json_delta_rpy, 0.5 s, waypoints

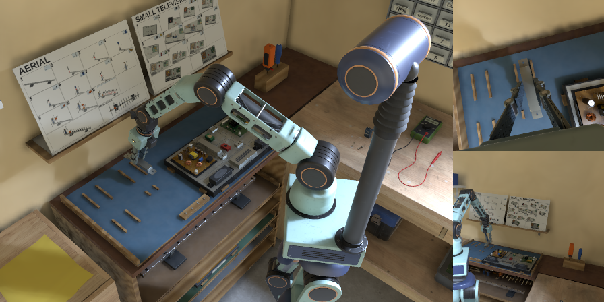R 658 -266 110, 30 -18 -94, -52 -86 0, 25. Base. Camera 172 936 1299, 9 -73 -68, -99 -14 1

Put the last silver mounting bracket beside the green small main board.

{"arm": {"position": {"x": -151.4, "y": -127.9, "z": 0.7}, "rotation": {"roll": 0.3, "pitch": 0.4, "yaw": -1.5}, "grip": 0.00}, "base": {"forward": 0.0, "left": 0.1, "turn_left": 0.0}}
